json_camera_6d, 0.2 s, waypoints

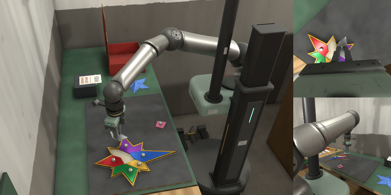R -125 152 1203, 0 77 63, 30 -60 74, 14. Base. Camera 960, 1 -78 -63
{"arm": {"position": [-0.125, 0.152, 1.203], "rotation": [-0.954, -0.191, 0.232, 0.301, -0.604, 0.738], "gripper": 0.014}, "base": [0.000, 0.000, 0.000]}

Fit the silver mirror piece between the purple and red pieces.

{"arm": {"position": [-0.123, 0.185, 1.181], "rotation": [-0.976, -0.145, 0.162, 0.217, -0.617, 0.757], "gripper": 0.000}, "base": [0.000, 0.000, 0.000]}
